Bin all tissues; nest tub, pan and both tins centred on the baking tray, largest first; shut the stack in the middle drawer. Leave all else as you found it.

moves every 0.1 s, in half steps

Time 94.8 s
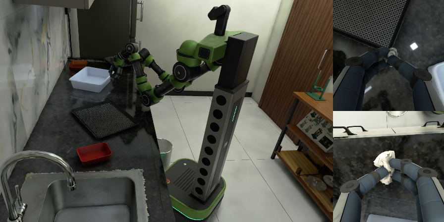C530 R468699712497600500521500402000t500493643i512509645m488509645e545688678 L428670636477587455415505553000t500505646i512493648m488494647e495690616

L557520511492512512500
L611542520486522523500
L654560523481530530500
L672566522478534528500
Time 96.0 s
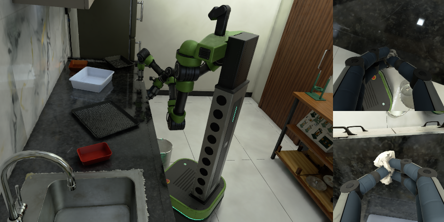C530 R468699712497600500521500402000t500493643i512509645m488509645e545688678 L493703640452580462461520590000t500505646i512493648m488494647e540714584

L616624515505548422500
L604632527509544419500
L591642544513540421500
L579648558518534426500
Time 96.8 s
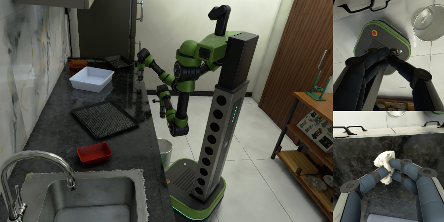C530 R468699712497600500521500402000t500493643i512509645m488509645e545688678 L521748656509598482517516597000t500505646i512494648m488494647e543714571

L525644609519506479500
L521644614516504487500
L516640617516500497500
L512640620515498506500
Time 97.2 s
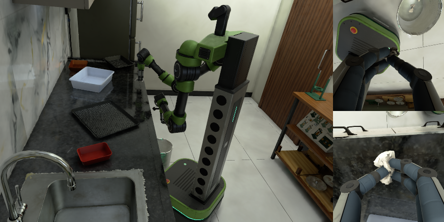C530 R468699712497600500521500402000t500493643i512509645m488509645e545688678 L525772674518598490521507598000t500505646i512494648m488494647e540714581

L508640620514496514500
L507640616514494520500
L505636603512492522500
L504632586510492525500
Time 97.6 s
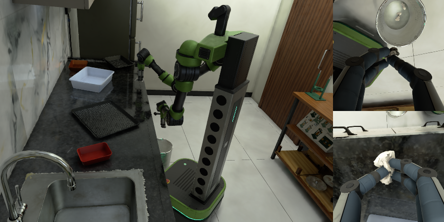C530 R468699712497600500521500402000t500493643i512509645m488509645e545688678 L527794692509599496519502598000t500505646i512494648m488494647e537711597

L502606560508492521500
L500566536
hold
L499506504503498504500
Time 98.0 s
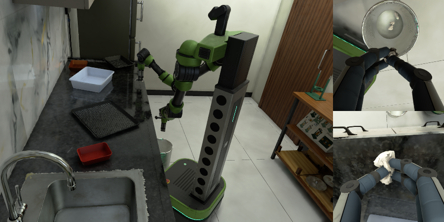C530 R468699712497600500521500402000t500493643i512509645m488509645e545688678 L527808700501600499515501599000t500505646i512494648m488494647e536706611

hold
hold
hold
R521496553500498500500 Lt500487494i500512494m500510495
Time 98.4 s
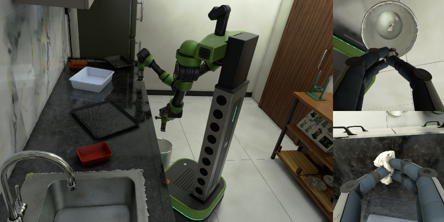C530 R468699712497600500521500402000t500493643i512509645m488509645e545688678 L527808700500600500515500599000t500505646i512494648m488494647e536707611

R542492606 Lt500491495i500509495m500508496
R562490654500496500500 Lt500504499i500498498m500497499
R571494669 Lt500503500i500499499m500499499
R579506665500496500500 Lt500512500i500491499m500490499
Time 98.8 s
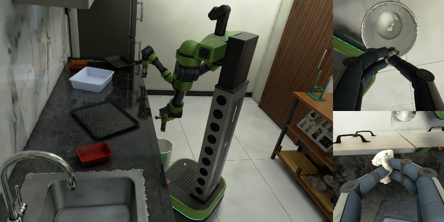C530 R476698731498600499522500403000t500493643i512509645m488509645e548689687 L527808700500600500515500599000t500508645i512492647m488492647e536707611

R587522656502496500500 Lt500521499i500481499m500480499
R600552633502496500500 Lt500529499i500474499m500475500
R608578610502496500500 L500492498t500503500i500497500m500497500
R610600575500496500500 L495454497503498504500t500500501i500498500m500498500
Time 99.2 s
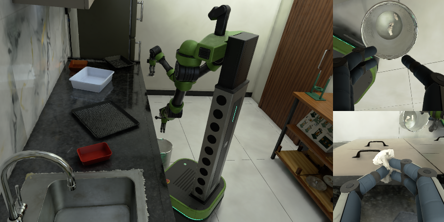C530 R491705755498600499525500403000t500493643i512509645m488509645e558693696 L527808700500600500515500599041t500531645i512472646m488473646e536707611

R605610545500496500500 L488408492503496508500t500504500i500494500m500493500
R603620521502496500500 L479364485504492511500t500509500i500490500
R602630505502496500500 L470338481504490513500
R605640496 L462326478506486513500
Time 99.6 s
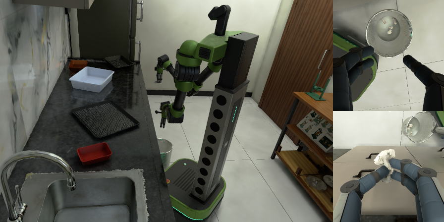C530 R508724761498600499527500404000t500493643i512509645m488509645e574703692 L524791699495600502512499599050t500534646i512467646m488467646e538711599

R608646494500496500500 L456320479506486513500
R605650486 L450320480506484513500
R599652475502496498500 L448320480507482515500
R585652453502496498500 L444322479507482515500
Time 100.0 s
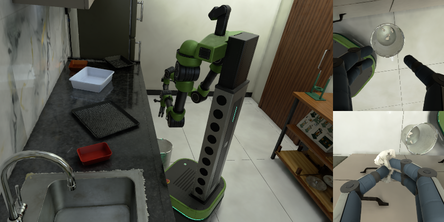C530 R525748759498600499529500404000t500493643i512509645m488509645e589710682 L516762697487599505504495600052t500535646i512466646m488466646e539713591

R570650431502496498500 L442324479507480515500
R549644407502496500500 L437324478506480513500
R527634384500496500500 L434326479506478513500
R506622365500494500500 L431328475507478515500
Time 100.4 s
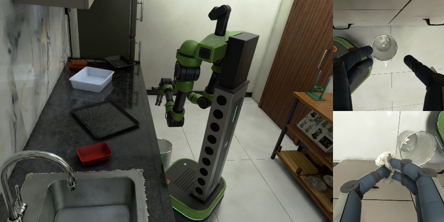C530 R534772746499600500531500405000t500493643i512509645m488509645e601714669 L506734694479597508494491599052t500535646i512466646m488466646e538712593

R490610354 L427332474509476515500
R478602347500496500500 L424334470509474515500
R474598346500496500500 L420336469508474513500
R473602350500496500500 L417338463508472513500
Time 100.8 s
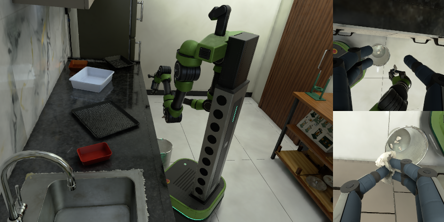C530 R531789722500600500533500406000t500493643i512509645m488509645e609714662 L494707690470595509481485597052t500535646i512466646m488466646e534709602

R474612360500496500500 L412342460508472513500
R481632388500496500500 L409348454508472513500
R487652423 L404352447508470513500
R493632457498496502500 L401358440508470513500
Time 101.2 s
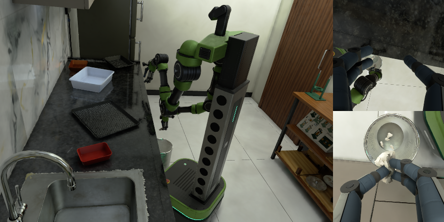C530 R527810703500600501535500406000t500493643i512509645m488509645e606714663 L479682683463592509468478592052t500535646i512466646m488466646e525703615

R499584480 L395366431508470513500
L415396439506476509500
L448436458
R500500498500500500500 L480470479501492504500
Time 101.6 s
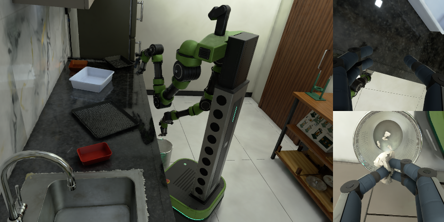C530 R527821701500600500537500407000t500493643i512509645m488509645e600714665 L464664674457590507456473586052t500535646i512466646m488466646e514696623

L495490493
R500498500
hold
hold
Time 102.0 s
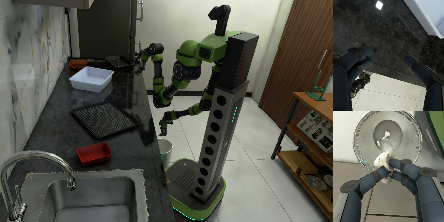C530 R527821701500600500537500407000t500493643i512509645m488509645e600714665 L463663673456590506455472585052t500535646i512466646m488466646e514695623

hold
R500500498 L502500498
R498500498
hold
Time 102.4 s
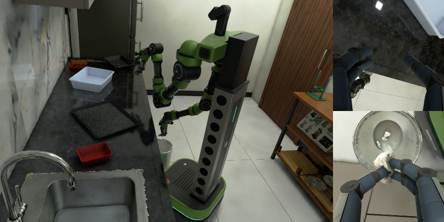C530 R527821701500600500537500407000t500493643i512509645m488509645e600714665 L463663673456590506455472585052t500535646i512466646m488466646e514695623

hold
hold
L493500495496500501500
Rt500503499i500497499m500497499 L450504480479504506500
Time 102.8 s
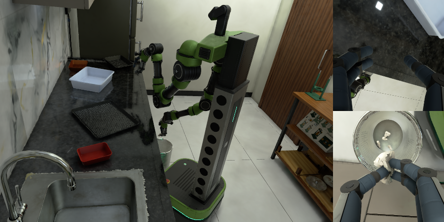C530 R526821701500600500537500407000t500493643i512509645m488509645e600714665 L463663673456590505455473585052t500535646i512466646m488466646e514695623

Rt500498501i500500499m500500499 L396508463455508512500
Rt500485502i500513501m500512501 L355510445438512515500
Rt500491502i500506501m500506501 L337510436427516514500
Rt500485501i500513501m500513501 L336510428425522513500
